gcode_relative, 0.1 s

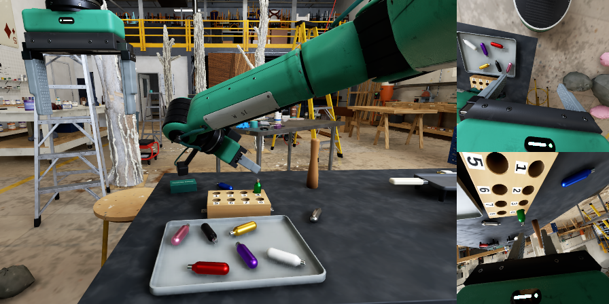R 716 -272 106, 42 -71 -57, 89 43 12, 34. L 501 -7 260, 0 0 -100, 0 100 0, 110. Camera 129 -193 274, 97 -5 -22, -5 -100 0

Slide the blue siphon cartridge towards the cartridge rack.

T1 G91 G1 X9.4 Y5.3 Z0.8 A6.5 B-1.4 C-3.9 S34.4
